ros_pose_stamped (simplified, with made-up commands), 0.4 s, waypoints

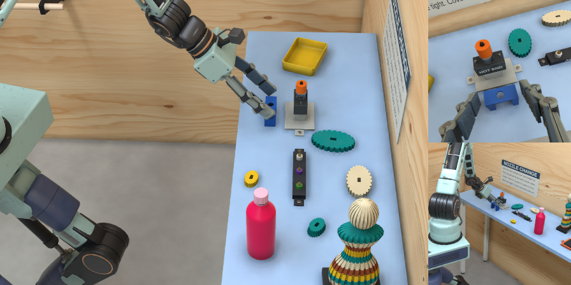R 501 368 772, 67 14 -73, 23 -97 3, 69. Base. Camera 797 -709 1723, -26 67 -69, 95 32 -5
pose: {position: {x: 0.5006, y: 0.3681, z: 0.7721}, orientation: {x: -0.923, y: -0.110, z: -0.369, w: 0.030}}
gripper: {position: 0.0691}
base: {forward: 0.0000, left: 0.0000, turn_left: 0.000}

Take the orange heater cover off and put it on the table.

pose: {position: {x: 0.5227, y: 0.3786, z: 0.8442}, orientation: {x: -0.924, y: -0.110, z: -0.365, w: 0.029}}
gripper: {position: 0.0473}
base: {forward: 0.0003, left: 0.0005, turn_left: 0.000}
